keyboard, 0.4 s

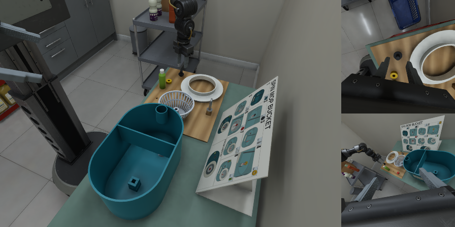R -309 245 399, 72 55 42, 29 30 -91, 110. L 65 615 940, 0 100 0, 63 0 -78, 45. Base. Camera 705, 0 74 68, 100 0 0

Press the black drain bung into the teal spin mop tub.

L> a1 f39
